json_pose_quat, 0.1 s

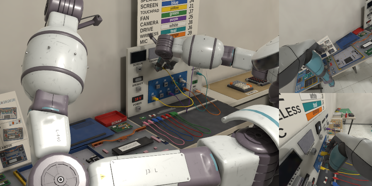R 1005 -323 244, 57 1 -83, -2 -100 -2, 2, tips 24 43 132, 27 74 135, 9 56 78. L 609 461 481, 0 0 -100, -100 0 0, 119, tips 21 14 152, 30 -130 154, 6 -130 154. Base. Camera -397 959 887, 72 -58 -38, -63 -78 1
{"right": {"position": [1.005, -0.323, 0.244], "rotation": [0.008, -0.955, 0.014, -0.296], "gripper": 0.002, "thumb": [0.024, 0.043, 0.132], "index": [0.027, 0.074, 0.135], "middle": [0.009, 0.056, 0.078]}, "left": {"position": [0.609, 0.461, 0.481], "rotation": [0.000, -0.707, 0.707, 0.000], "gripper": 0.119, "thumb": [0.021, 0.014, 0.152], "index": [0.030, -0.130, 0.154], "middle": [0.006, -0.130, 0.154]}, "base": [0.000, 0.000, 0.000]}

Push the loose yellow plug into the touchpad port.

{"right": {"position": [1.015, -0.323, 0.244], "rotation": [0.007, -0.954, 0.014, -0.301], "gripper": 0.000, "thumb": [0.026, 0.053, 0.127], "index": [0.028, 0.064, 0.129]}, "left": {"position": [0.609, 0.461, 0.482]}}
